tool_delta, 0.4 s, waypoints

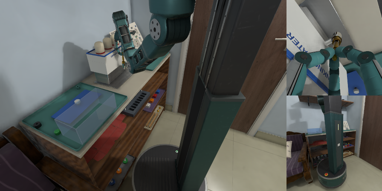R -146 381 973, -5 100 6, 6 6 -100, 2, tips 0 -8 152, 9 5 152, -9 5 152. Base. Camera 1362, -1 61 79, 100 2 0

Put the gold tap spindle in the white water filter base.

R501501514500500500498t500510495i487492492m513492492 B500500500
